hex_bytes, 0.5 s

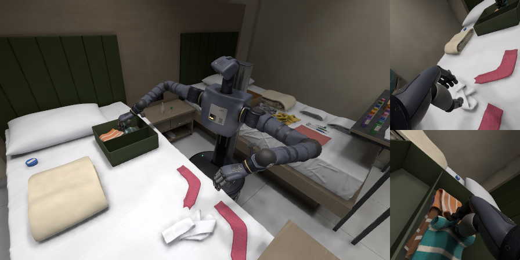R -461 772 1093, -24 97 -7, -82 -24 -52, 2, tips 7 33 124, 21 47 125, 2 52 127, -13 49 122, -28 49 109. L 168 635 532, -17 98 0, 98 17 4, 38, tips 15 -20 124, 21 -73 125, 4 -73 125, -12 -74 122, -28 -76 109. Base. Camera 1437, 4 56 83, 100 -7 0

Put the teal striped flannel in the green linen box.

8178537D6755829813C0E7BA56592C832A2F8AC7E89A286A7FF8F980C7EB92380E8008008008008008009BC800800800800800800800800800800800800800800800800800800
